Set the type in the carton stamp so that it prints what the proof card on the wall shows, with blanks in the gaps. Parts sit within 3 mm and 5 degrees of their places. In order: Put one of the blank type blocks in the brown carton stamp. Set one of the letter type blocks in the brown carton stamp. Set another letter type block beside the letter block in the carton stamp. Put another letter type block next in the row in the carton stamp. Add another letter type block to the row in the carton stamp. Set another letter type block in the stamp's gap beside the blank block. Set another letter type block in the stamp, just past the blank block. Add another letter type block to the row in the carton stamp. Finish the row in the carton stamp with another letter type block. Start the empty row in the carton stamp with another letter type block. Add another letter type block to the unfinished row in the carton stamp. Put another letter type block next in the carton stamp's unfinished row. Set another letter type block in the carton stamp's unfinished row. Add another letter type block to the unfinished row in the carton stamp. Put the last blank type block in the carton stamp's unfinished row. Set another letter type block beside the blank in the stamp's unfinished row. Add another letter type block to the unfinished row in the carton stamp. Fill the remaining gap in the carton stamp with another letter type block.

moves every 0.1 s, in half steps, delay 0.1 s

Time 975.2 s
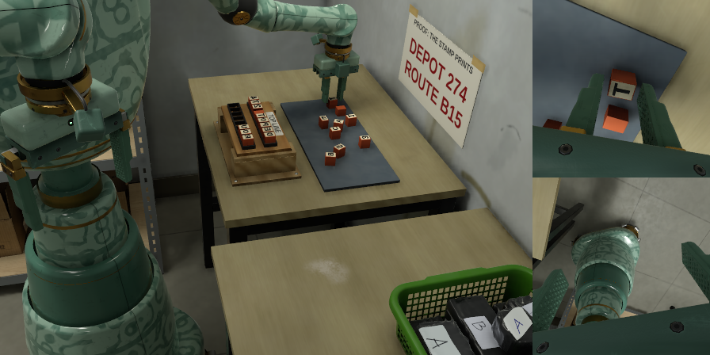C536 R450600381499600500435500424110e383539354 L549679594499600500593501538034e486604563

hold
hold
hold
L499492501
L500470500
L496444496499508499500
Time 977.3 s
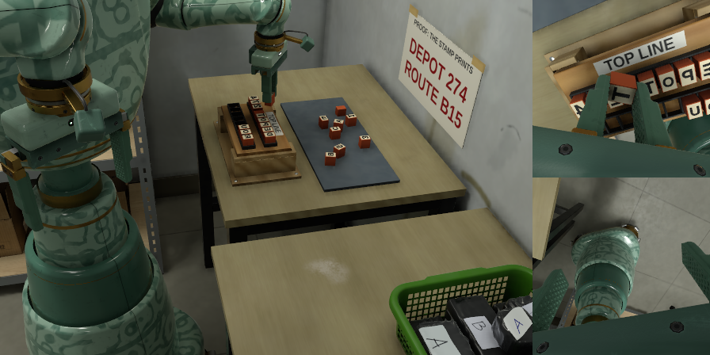C536 R450600381499600500435499424110e383539354 L504656549502600501456502410023e433608568

L442508442500606500500e472476518
L459508459500588500500e486478520
L474508475500562500500e496484516
L488504489500530500500
hold
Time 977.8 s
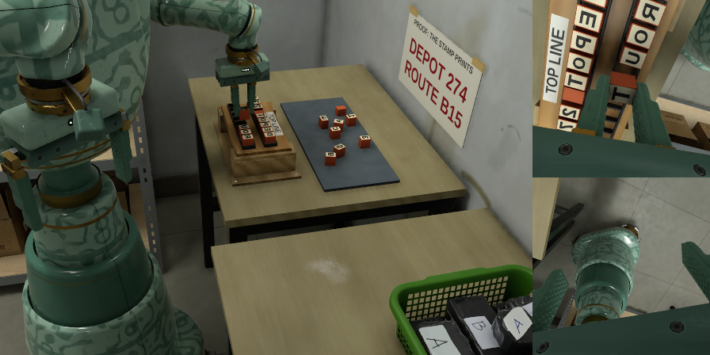C536 R450600381499600500435500424110e383539354 L491658536503600501404503474023e426603572

L500500500
L500500500500500500500
L500506500
L499522501
L499534501499500499500
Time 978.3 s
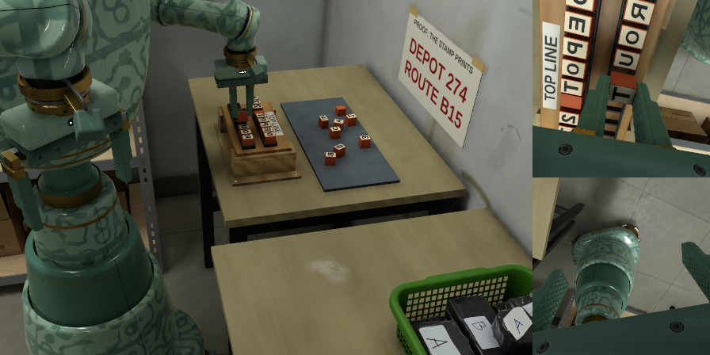C536 R450600381499600500435500424110e383539354 L491659536503600501403503478023e426603572

L500532500
L500524500
L500518500
L500510500
L499504501
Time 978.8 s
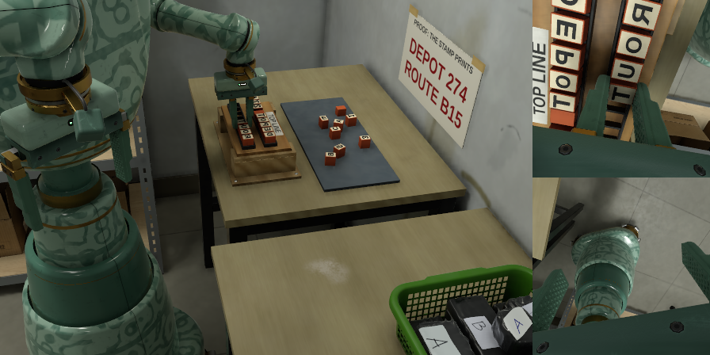C536 R450600381499600500435500424110e383539354 L491666536503600500403503478023e425604570

hold
hold
L499502501500500500511
hold
hold
hold
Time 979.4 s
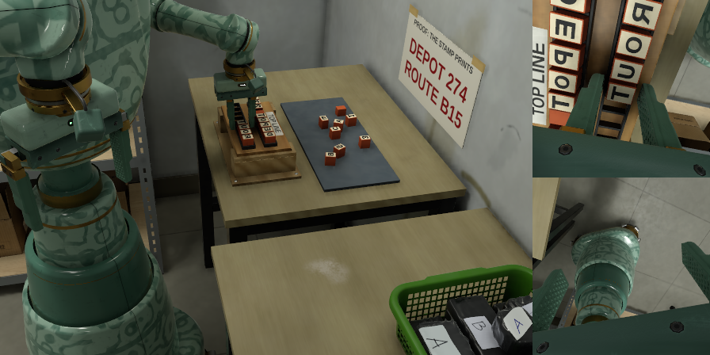C536 R450600381499600500435500424110e383539354 L491666536504600500403504478034e425604570

L500490500
L500468500
L506458503501506501500e510494512
L519470512501522501500e526492522
L539486526501540501500e548488534
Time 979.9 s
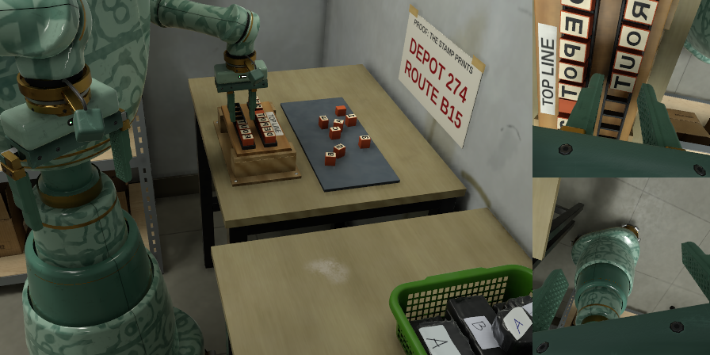C536 R450600381499600500435500424110e383539354 L491660536503600500402503481034e426603572

L566496544501562501500e573480548
L591500559501576501500e590474550
L606502568501582501500e597472543
L614510572500584500500e595480527
L615530573500584500500e592492508
